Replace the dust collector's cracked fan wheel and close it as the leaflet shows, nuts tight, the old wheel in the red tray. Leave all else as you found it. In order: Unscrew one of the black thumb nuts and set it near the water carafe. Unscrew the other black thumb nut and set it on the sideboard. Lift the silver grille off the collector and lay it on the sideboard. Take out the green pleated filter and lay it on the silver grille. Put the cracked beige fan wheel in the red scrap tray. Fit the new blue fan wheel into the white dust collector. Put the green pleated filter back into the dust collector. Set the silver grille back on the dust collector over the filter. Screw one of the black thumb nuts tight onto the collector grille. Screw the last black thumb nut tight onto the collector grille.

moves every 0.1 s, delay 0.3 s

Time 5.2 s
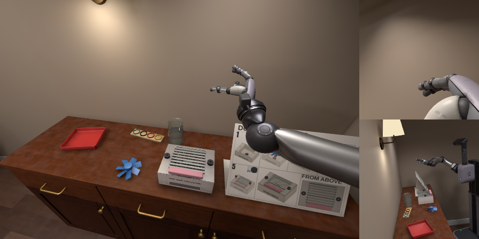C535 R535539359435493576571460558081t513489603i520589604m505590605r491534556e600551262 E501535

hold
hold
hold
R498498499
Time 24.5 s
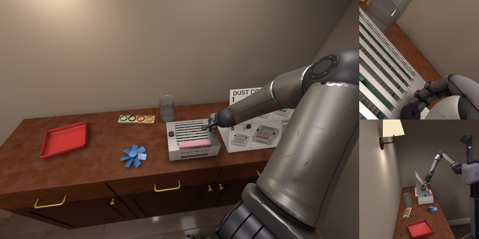C546 R540634365500600500496500600024t513520605i520556606m505557605r492536547e562531301 E467546

R498500500500567499500t500498500r500499504
R499500499500568499500r500499505
R499500498500568500500i500499500r500499505
R499500497500567500500
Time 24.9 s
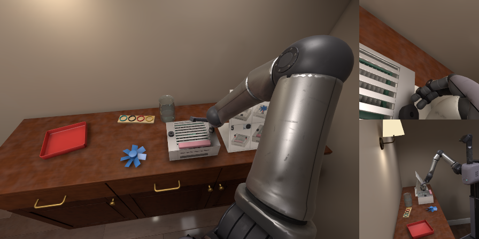C546 R540634366500600500558500582035t512516605i520563606m505562605r492535550e546529307 E467546

R498500497500567501500
R499500497499568501500
R499500498499568501500
R499500498499568500500
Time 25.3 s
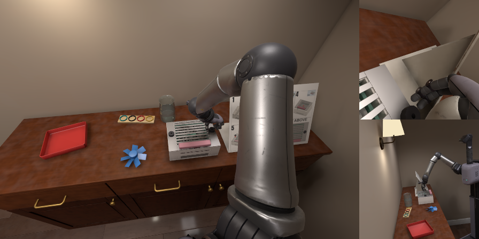C546 R540634366500600501599499514034t513516605i520562606m505563605r492533555e538536314 E467546

R499500498500567500500
R499499499500567500500e519537514
R499499499500563500500e530537510
R501498499500545500500
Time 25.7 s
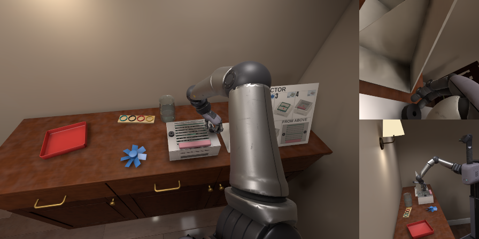C546 R540634365500600500583500444034t513516605i520562606m505563605r492534555e537544319 E467546

hold
hold
R498499498
hold
